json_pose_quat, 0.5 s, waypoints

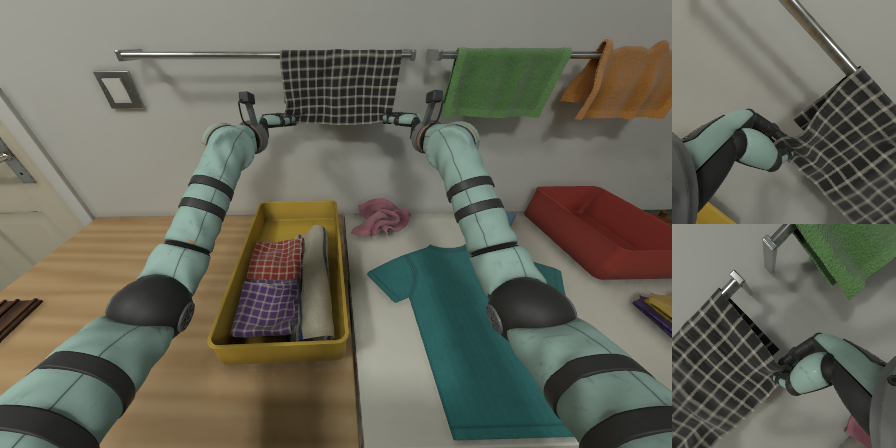R 823 -119 348, 56 83 0, 83 -56 -8, 0, tips 14 38 102, 18 47 105, 5 42 102. L 828 103 345, 55 -83 0, -83 -55 8, 0, tips 13 -40 102, 17 -45 104, 3 -42 102. Base. Head 0 24. Camera 207 0 498, 80 0 -60, 0 -100 0
{"right": {"position": [0.823, -0.119, 0.348], "rotation": [0.357, -0.636, -0.308, -0.610], "gripper": 0.000, "thumb": [0.014, 0.038, 0.102], "index": [0.018, 0.047, 0.105], "middle": [0.005, 0.042, 0.102]}, "left": {"position": [0.828, 0.103, 0.345], "rotation": [0.359, 0.635, -0.309, 0.610], "gripper": 0.000, "thumb": [0.013, -0.040, 0.102], "index": [0.017, -0.045, 0.104], "middle": [0.003, -0.042, 0.102]}, "base": [0.000, 0.000, 0.000], "head": [-0.001, 0.420]}

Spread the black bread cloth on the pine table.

{"right": {"position": [0.791, -0.119, 0.356], "rotation": [0.417, -0.649, -0.278, -0.572], "thumb": [0.017, 0.064, 0.087], "index": [0.016, 0.027, 0.095], "middle": [0.004, 0.037, 0.099]}, "left": {"position": [0.794, 0.103, 0.358], "rotation": [0.418, 0.645, -0.281, 0.574], "thumb": [0.017, -0.064, 0.087], "index": [0.016, -0.027, 0.094], "middle": [0.004, -0.036, 0.099]}}
